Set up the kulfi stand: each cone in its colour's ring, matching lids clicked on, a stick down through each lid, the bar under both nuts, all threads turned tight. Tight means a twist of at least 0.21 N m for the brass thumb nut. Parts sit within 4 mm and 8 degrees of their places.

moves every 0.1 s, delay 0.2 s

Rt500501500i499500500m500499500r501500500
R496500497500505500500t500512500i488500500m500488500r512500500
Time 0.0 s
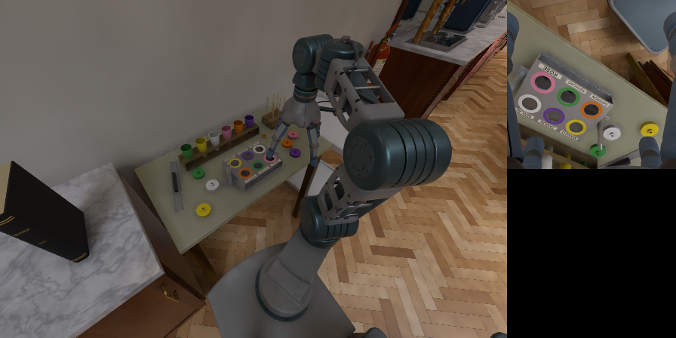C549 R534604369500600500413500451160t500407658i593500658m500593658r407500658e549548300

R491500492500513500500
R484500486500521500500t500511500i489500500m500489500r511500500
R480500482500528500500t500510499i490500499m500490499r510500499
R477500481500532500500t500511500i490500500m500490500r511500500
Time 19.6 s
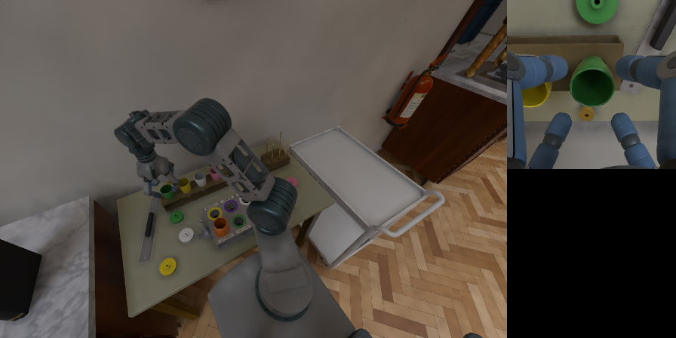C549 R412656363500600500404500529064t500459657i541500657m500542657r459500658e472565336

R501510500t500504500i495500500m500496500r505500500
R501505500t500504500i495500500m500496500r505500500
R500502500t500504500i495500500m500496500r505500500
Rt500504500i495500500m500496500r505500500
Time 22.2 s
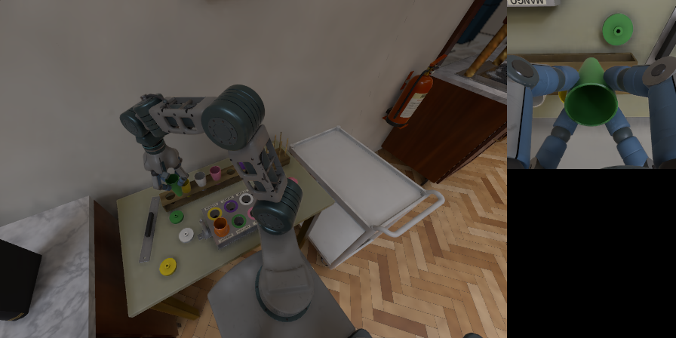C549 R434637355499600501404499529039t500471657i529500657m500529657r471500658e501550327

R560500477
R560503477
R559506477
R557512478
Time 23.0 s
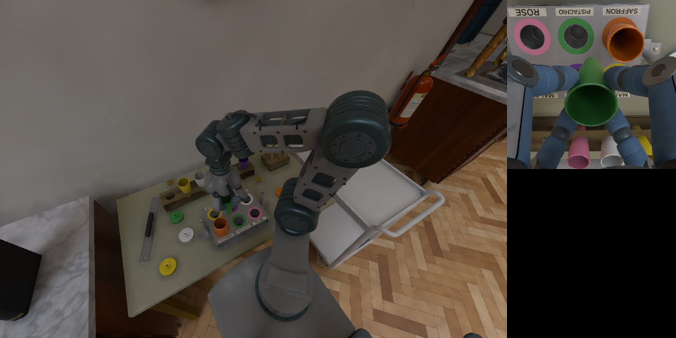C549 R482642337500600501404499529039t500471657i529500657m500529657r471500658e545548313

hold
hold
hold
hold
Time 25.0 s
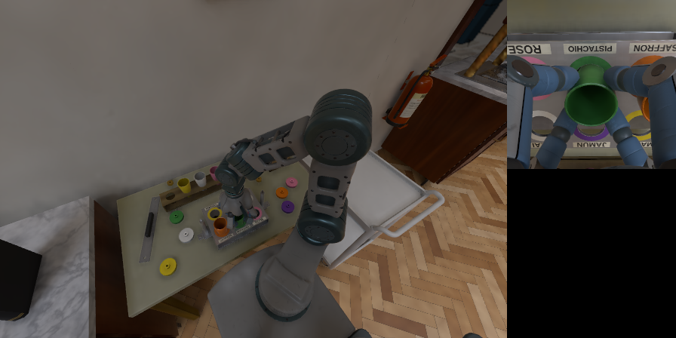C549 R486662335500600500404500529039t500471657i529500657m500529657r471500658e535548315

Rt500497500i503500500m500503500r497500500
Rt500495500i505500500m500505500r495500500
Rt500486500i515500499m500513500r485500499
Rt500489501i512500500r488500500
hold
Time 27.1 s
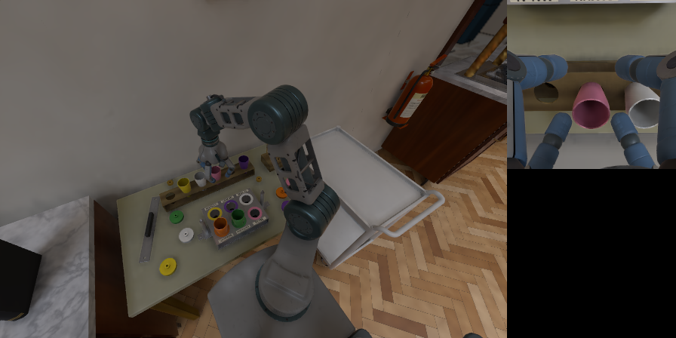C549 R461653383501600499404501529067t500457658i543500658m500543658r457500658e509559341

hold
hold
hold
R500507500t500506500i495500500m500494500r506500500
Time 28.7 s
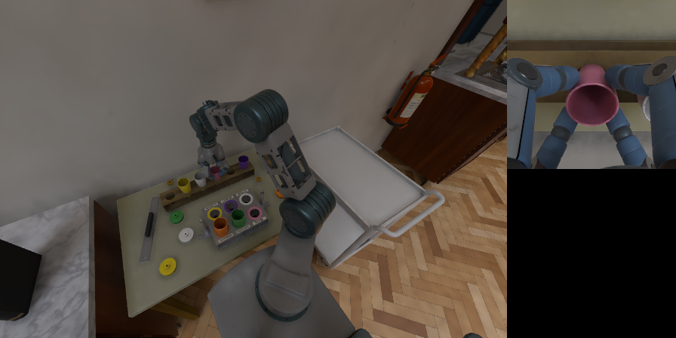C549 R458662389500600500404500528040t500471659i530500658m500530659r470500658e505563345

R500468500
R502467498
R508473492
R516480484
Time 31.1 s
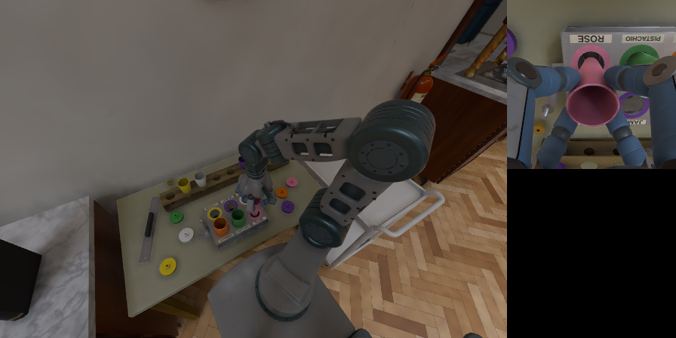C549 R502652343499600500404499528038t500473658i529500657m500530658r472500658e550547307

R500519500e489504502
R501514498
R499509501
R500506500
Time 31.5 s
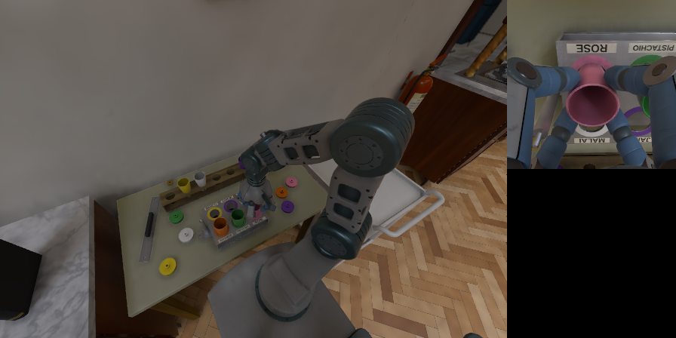C549 R502661344498600500404498528038t500473657i529500657m500530658r472500657e545548310

hold
Rt500506499i491501497r510501497
hold
R501501499
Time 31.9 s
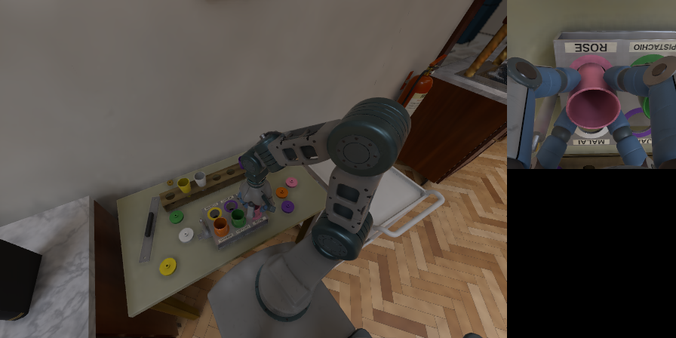C549 R502661344498600500404498528037t500473657i529500657m500529658r472500657e545548310

R501488499500500499500
R500474499
R499465500500500499500
R499466500500500498500i491501496m499487495r510501496
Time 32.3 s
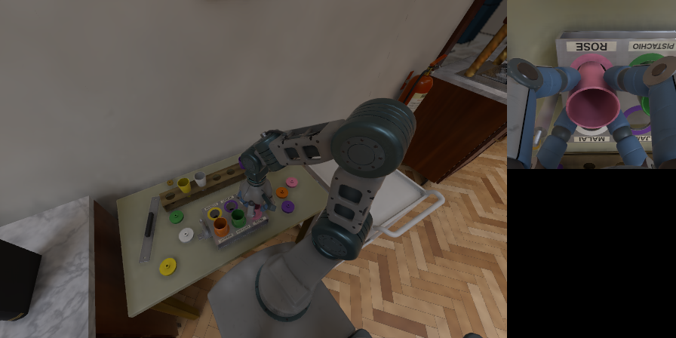C549 R502656343499600500404499528037t500473658i529500657m500529658r472500658e548548307

R499479500i491501496m499487495r510501496
R500492500t500507497i491501496m499487495r510501496
Ri491501497m499488495r510501496
Ri491501497m499488495r510501496
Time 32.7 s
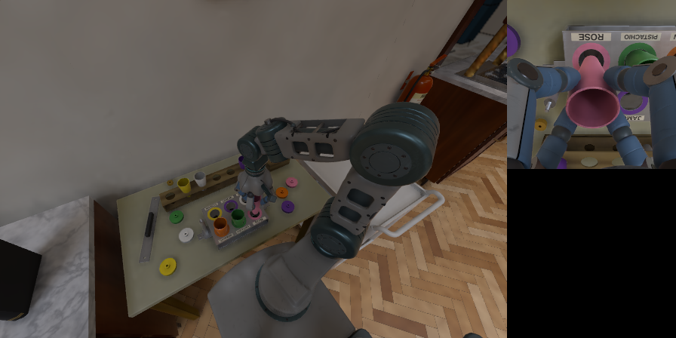C549 R502646343500600500404500528037t500473658i529500657m500529658r472500658e552547304

R499502500i491501497m499487495r510501496
R500508500502500502500t500506498i491501497m499487495r510501496
R501515499503500504500i491501497m499487495r510501496
R502522499503500503500i491501497m499487495r510501496
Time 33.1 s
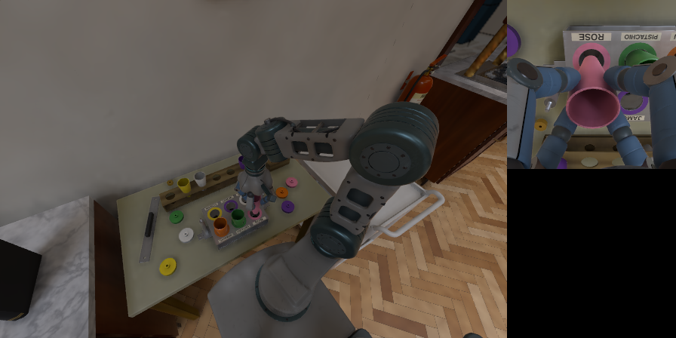C549 R502648343499600501404499528037t500473658i529500657m500529658r472500658e552547304

R501526499502500502500i491501496m499488495r510501496
R500524500i491501496m499488495r510501496
R500520500i491502496m499488495r510502496
R500514500i492502497m499488495r510502496e491503503
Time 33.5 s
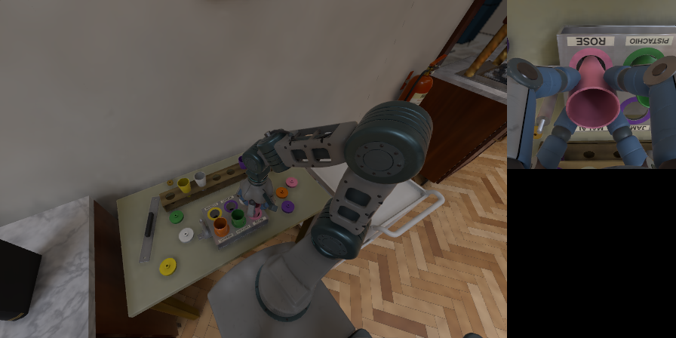C549 R502658343496600504404495528037t500473658i529500657m500529658r472500658e549547306

R500509500i492502497m499488495r510502496e494503500
R501504499i492502497m499488495r510502496
Ri492502497r510502496
Ri492502497r510502496
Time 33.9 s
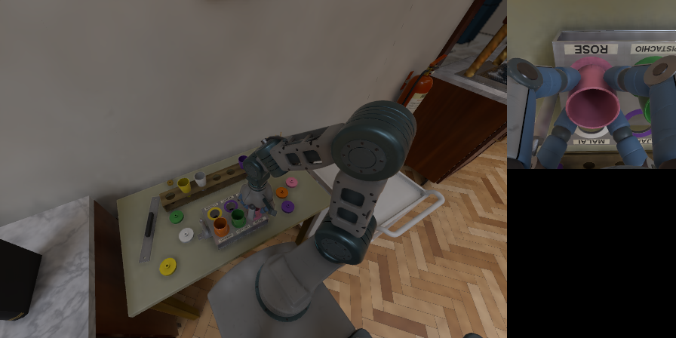C549 R502663343496600504404495528037t500473658i529500657m500529658r472500658e546548308

Ri492502497m499488496r510502496
R500500500t500505498i494501498m499491497r508501497
R500501500t500502499i498500499m500497499r503500499
R500502500t500499500i501500500m500501500r499500500
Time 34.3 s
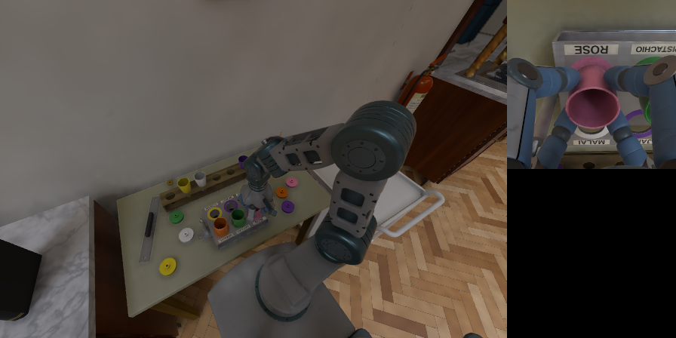C549 R502663343496600504404495528038t500473658i529500657m500529658r472500658e546548308

Rt500497500i503500500m500503500r497500500
Rt500495500i505500500m500505500r495500500
Rt500483499i517500500m500515499r484500499
Rt500486500i513500501m500511500r487500500
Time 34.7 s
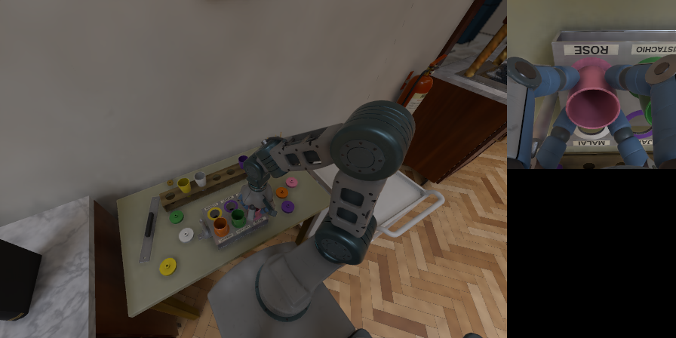C549 R502663343496600504404495528043t500470658i532500657m500532658r469500658e546549308

Rt500491500i508500501
R501500501t500498500i501500500m500502500r493500500
R501498501r494500500
R501488502r494500500
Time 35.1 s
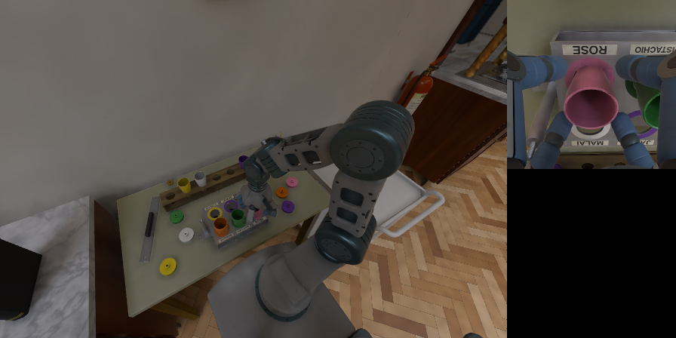C549 R502663343496600504404495527067t500457658i543500658m500543658r459500657e546549308

R501476504
R498468514r498500500
R494467527r502500500
R490474542499500499500
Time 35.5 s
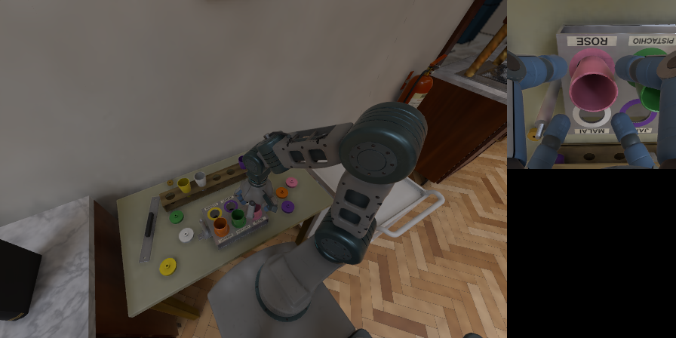C549 R501654346495600504404494528067t500457658i543500657m500543658r454500657e549548306

R489484553499500498500
R487493558499500498500
R487500560499500499500r501500500
R487506560499500499500
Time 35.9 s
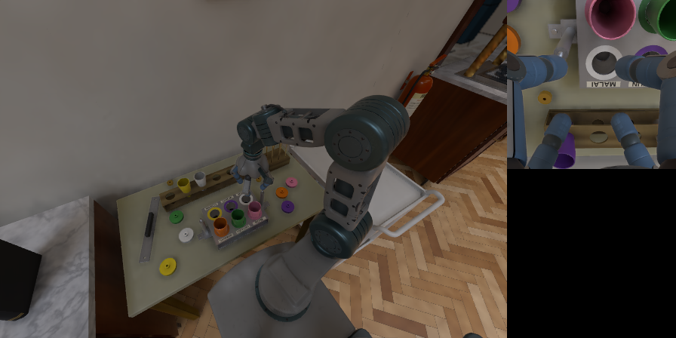C549 R497646367497600502404497528067t500457658i543500657m500543658r456500657e542549317

R487510559e473519546
R488513556500500499500e475523545
R490514552
R491515542501501499500
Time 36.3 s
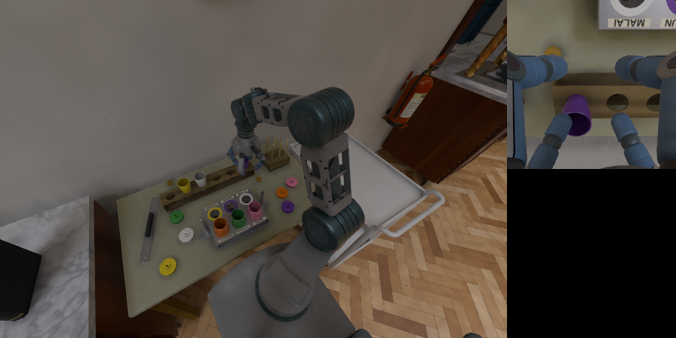C549 R492650392499600500404499528067t500457658i543500657m500543658r457500657e530557337

R493513529
R496508515501500500500
hold
hold
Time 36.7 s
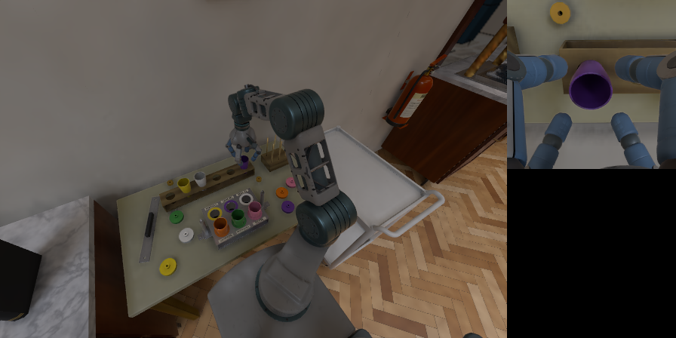C549 R489654405500600499404500528067t500457658i543500657m500543658r457500657e524563348

hold
hold
R499507500t500505500i495500500m500495500r505500500
R499513500
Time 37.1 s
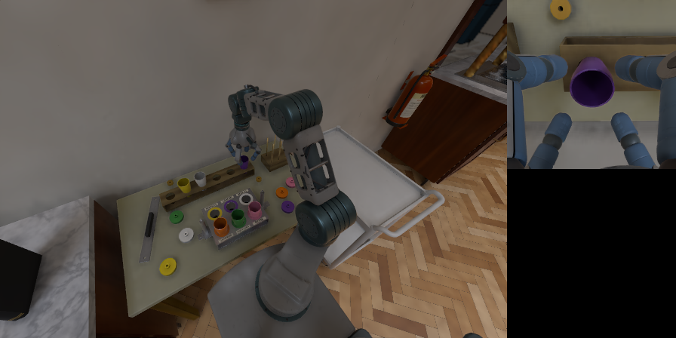C549 R489655405500600500404500528067t500457658i543500657m500543658r457500657e524563348

R499515500t500505500m500495500
R499514500t500505500i495500500m500495500r504500500
R500511500t500505500i495500500m500495500r504500500
R500506500t500505500m500495500r504500500
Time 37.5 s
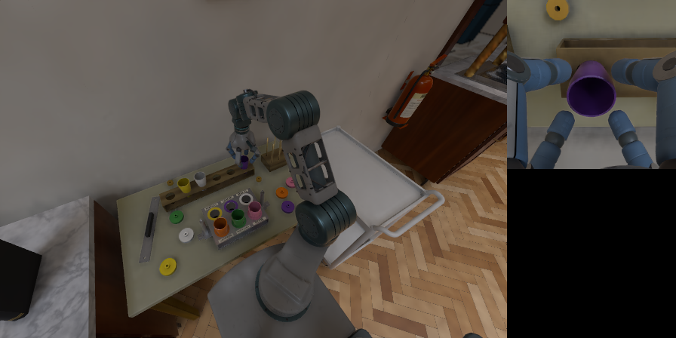C549 R489661405500600500404500528056t500463658i538500657m500538658r462500657e523565349

Rt500505500i495500500m500495500r504500500
Rt500505500i496500500m500495500r504500500
Rt500505500i496500500m500495500r504500500
Rt500505500i496500500m500495500r504500500
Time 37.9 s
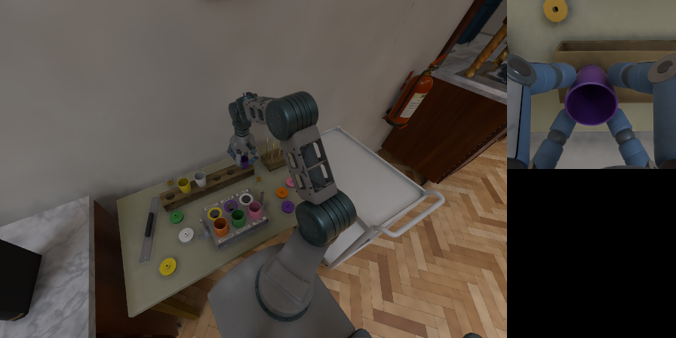C549 R489662405500600500404500528044t500469658i532500657m500532658r466500657e523566350

R500498500t500501500i496500500m500499500r504500500
R500487500i500500501r504500500
R500474500t500502499i499500500m500497499r501500500
R500465499t500506498i494500498m500492497r504500498
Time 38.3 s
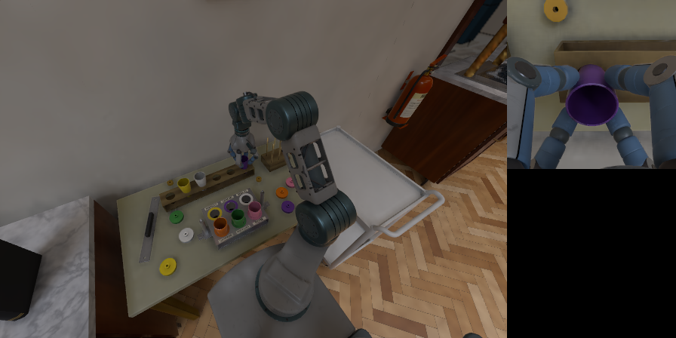C549 R489660405500600500404500528041t500471658i530500658m500531658r470500657e523565349

R499463496t500508497i490500496m500489496r507500497
R496470485i490500496m500489496r508500497
R493478470m500489496
R490486454
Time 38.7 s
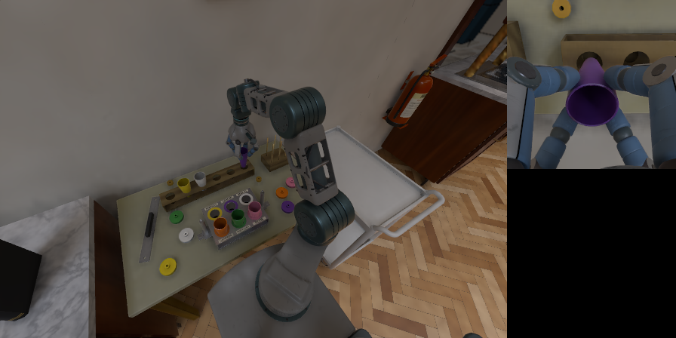C549 R488646402500600500404499528039t500472657i529500657m500530658r471500657e525560343

R488493443
R487499438
R487503438
R488506439
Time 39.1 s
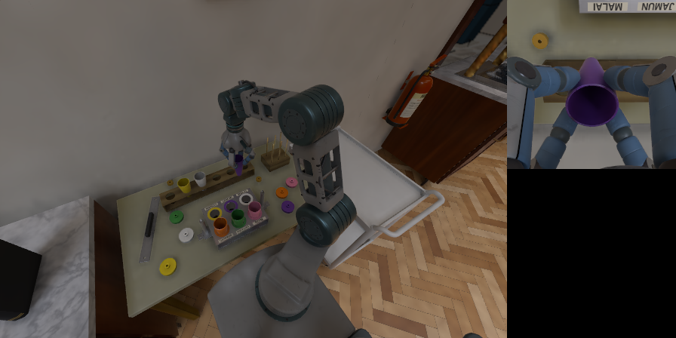C549 R483642380500600501404499528039t500472657i529500657m500530658r471500657e529552329

R488508442e508497477
R490509453
R493509466
R495507483
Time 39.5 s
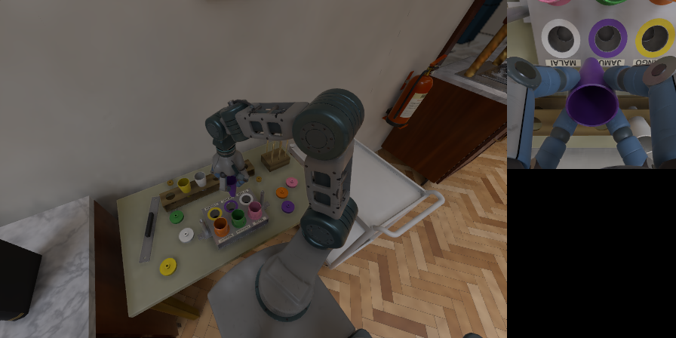C549 R478645356500600501404500528038t500472657i529500657m500530658r471500657e533550319

hold
hold
hold
R500507500
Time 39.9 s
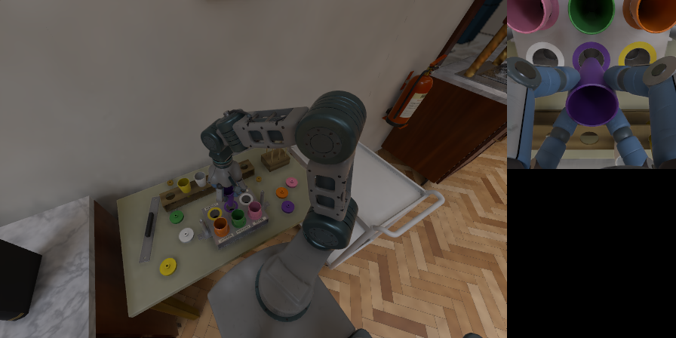C549 R477647351500600500404500528038t500472657i529500657m500530658r471500657e533550318

R501515499
R501522500500500501500
R500525500
R500523500
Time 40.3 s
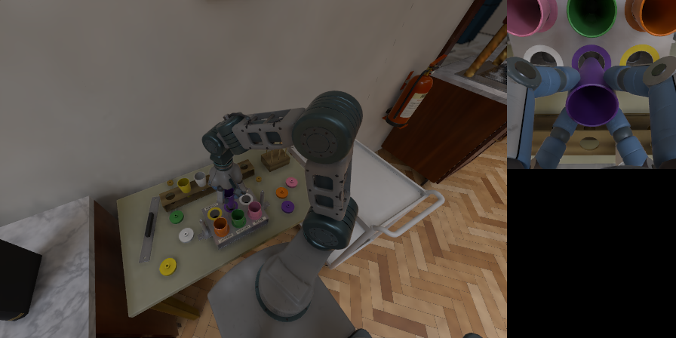C549 R478652351499600500404499528038t500472657i529500657m500530658r471500657e531551319

R500519500
R501514500
R501509500
R500504500
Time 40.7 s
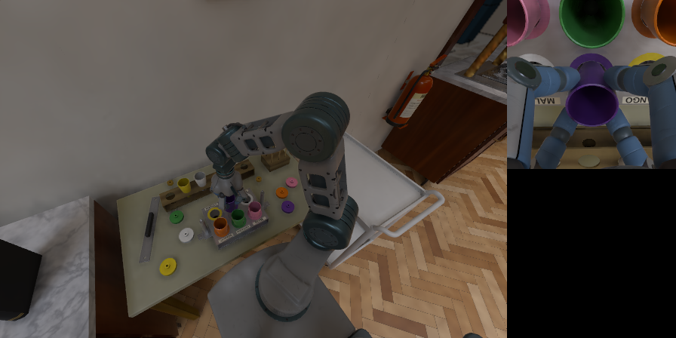C549 R478661351499600500404499528038t500472657i529500657m500530658r471500657e527552321

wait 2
R500501500t500503499i495500498m500494498r504500499
Rt500499500i500500501m500499500r499500500
R500501500t500498500i502500500m500502500r498500500
Rt500496500i504500500m500504500r496500500
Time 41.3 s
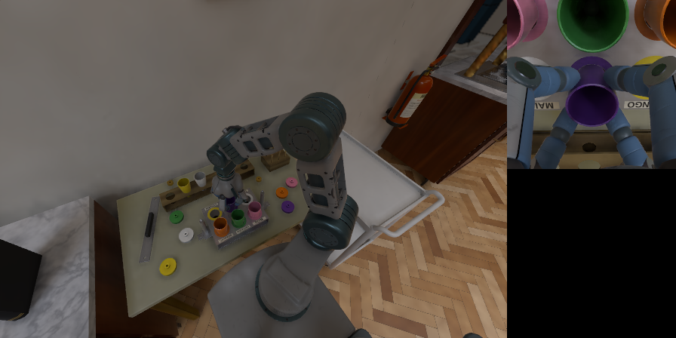C549 R478662351499600500404499528040t500471658i530500658m500530658r470500657e527553322

Rt500489500i511500500m500511500r489500500
Rt500486500i513500500m500513500r488500501
Rt500490500i510500500m500510500
Rm500505500
R500498500r498500500
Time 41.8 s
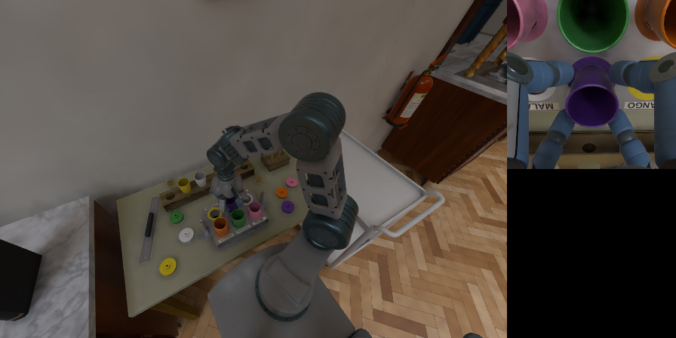C549 R478663351499600500404499528062t500459658i540500658m500541658r460500658e527553322

R500488500
R497477501
R486474505
R472477511
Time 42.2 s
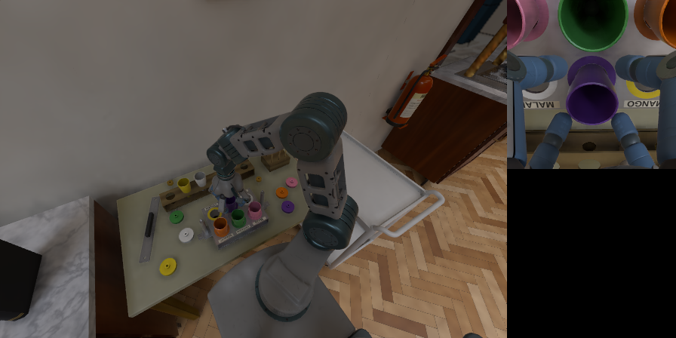C549 R477659351499600500404499528067t500457658i543500658m500543658r457500658e529552320

R456484518500500499500
R446490523
R441496525
R440500525e449522525
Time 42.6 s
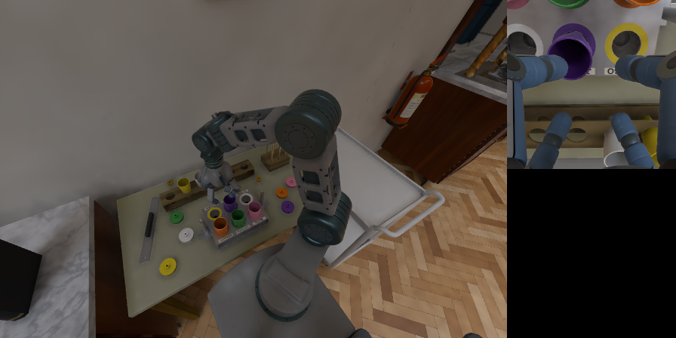C549 R463650357499600500404499528067t500457658i543500658m500543658r457500658e517554327

R442504524500500500500
R447508522
R458512517
R472513512
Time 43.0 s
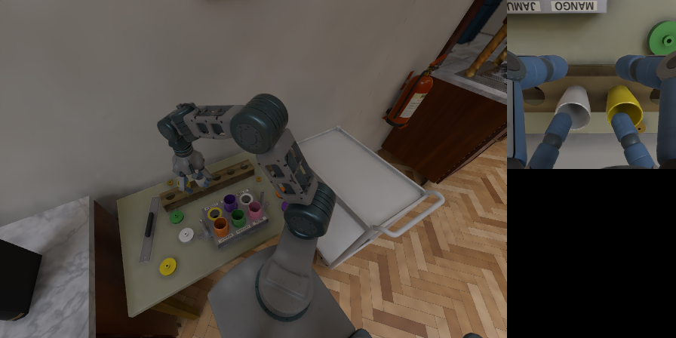C549 R438650368500600499404501528067t500457658i543500658m500543658r457500658e496563337

R486508506
R496503502
hold
R501500500
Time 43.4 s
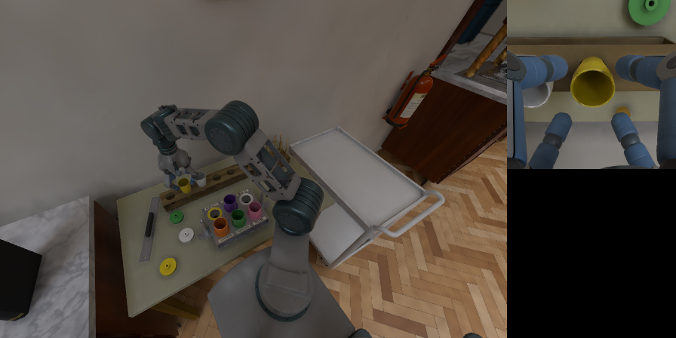C549 R427655372500600499404500528067t500457658i543500658m500543658r457500658e488568340

R500501500t500505500i494500500m500494500r506500500
R500507500
R501513499t500505500m500494500
R501515499t500505500i494500500m500494500r506500500
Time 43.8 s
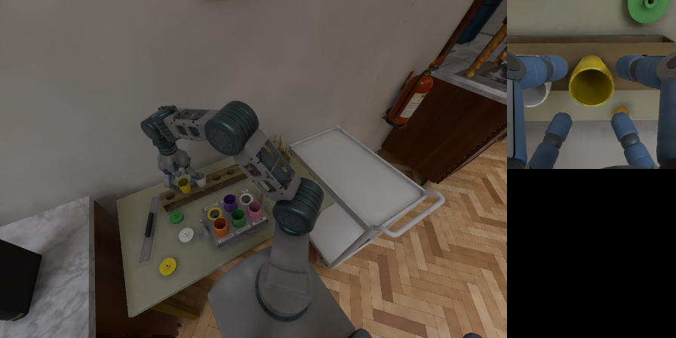C549 R427655372500600500404500528063t500459658i541500658m500541658r459500658e488568340

R500514500t500505500i494500500m500494500r506500500
R500510500t500505500i494500500m500494500r506500500
R500506500t500505500i494500500m500494500r506500500
Rt500505500i494500500m500494500r506500500
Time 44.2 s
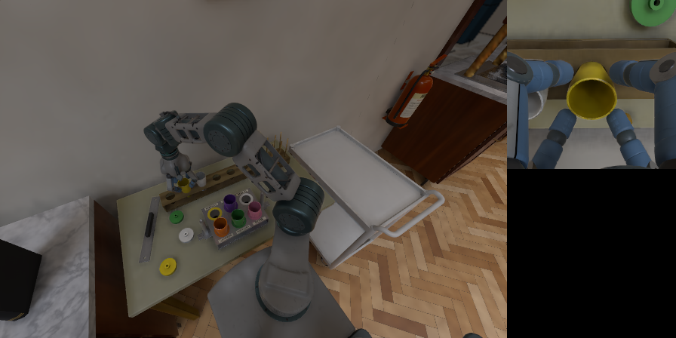C549 R428661372500600500404500528050t500466658i534500658m500534658r466500658e487570341

Rt500505500i494500500m500494500r506500500
Rt500505500i499500500m500497500r501500500
Rt500502499i495500498m500495498r505500498
R500498500t500505498i491500496m500490496r510500496
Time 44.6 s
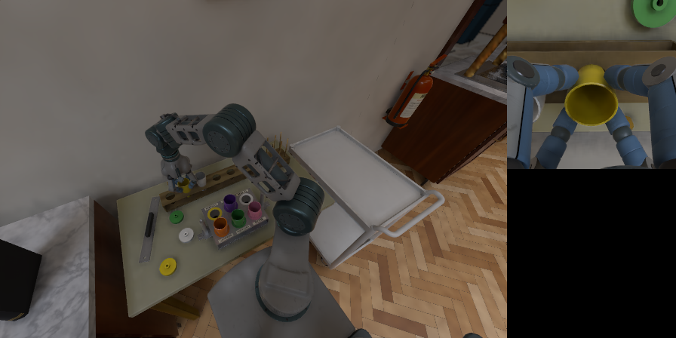C549 R428662372500600500404500528040t500471658i530500658m500530659r470500658e487570341

R500488500t500506497i488500495m500488495r512500495
R500476500i490500496r511500496
R500469500
R501467499r510500496
R507473494
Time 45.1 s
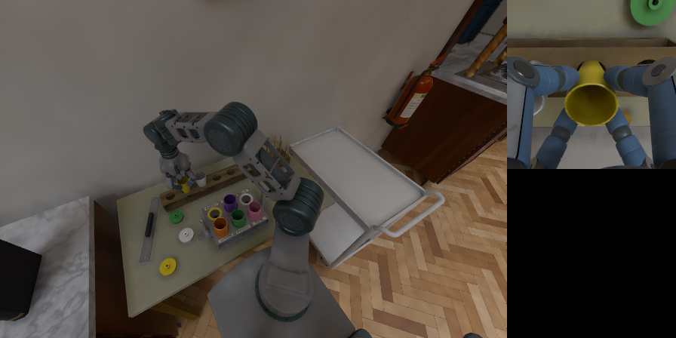C549 R428655372499600500404499528038t500471657i529500658m500528658r471500658e489567340

R515480487e519491490
R528485477
R537487470
R543491464
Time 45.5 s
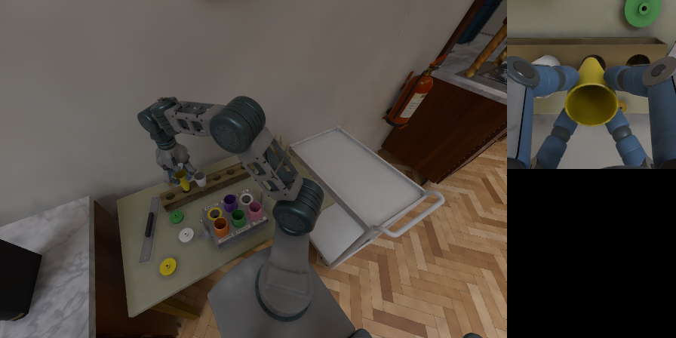C549 R432645368499600500404499528038t500471657i529500658m500528658r471500658e498561335

R545495462
R544500463
R540506467
R530512475
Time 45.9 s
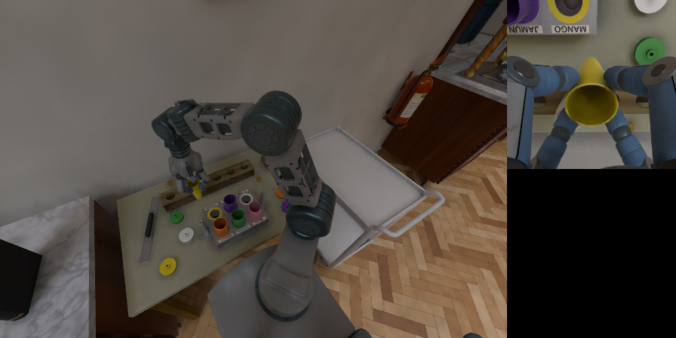C549 R451641353499600501404499528038t500471657i529500658m500528658r471500658e516553324

R519515484
R508510493
R502504498
hold
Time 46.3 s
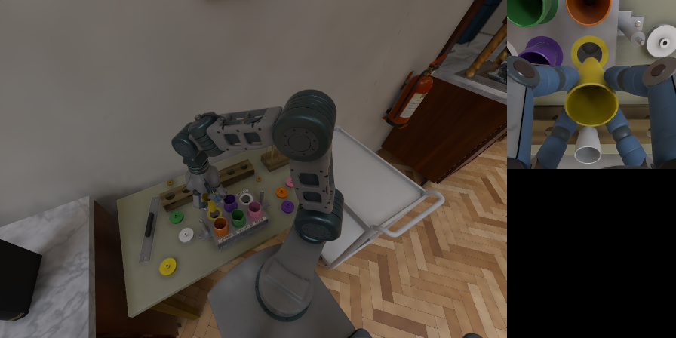C549 R462646343499600500404499528038t500471657i529500658m500528658r471500658e524551320

hold
R500507501
R500515501
R500522500
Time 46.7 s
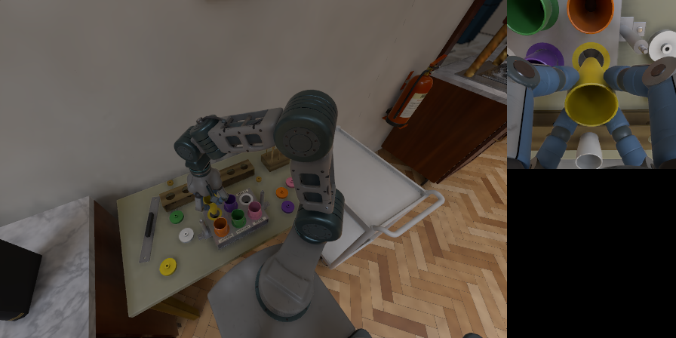C549 R462647343500600500404500528038t500471657i529500658m500528658r471500658e523551320

R501525500
R501523500
R500519500
R500514500
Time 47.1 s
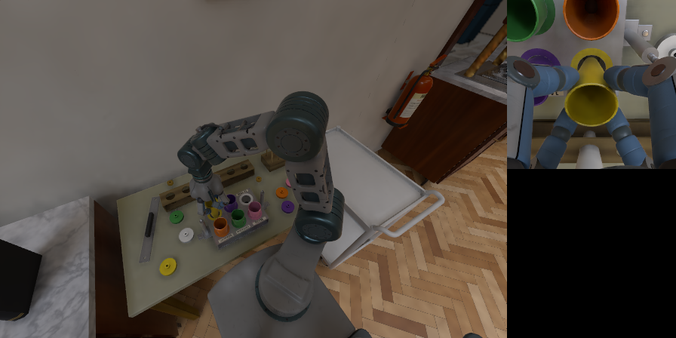C549 R462657343500600500404500528038t500471657i529500658m500528658r471500658e519553322

R500509500
R500504500
hold
hold
